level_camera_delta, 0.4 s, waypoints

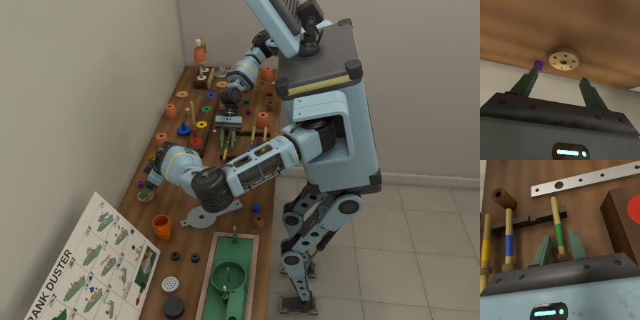R -73 1031 1291, -8 71 -70, -99 0 12, 33. L -361 1002 1022, -57 81 8, -12 1 -99, 81. Base. Camera 1877, -1 65 76, 100 2 0

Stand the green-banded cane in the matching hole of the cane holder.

R500500500500500500467 L500500500 B500500500
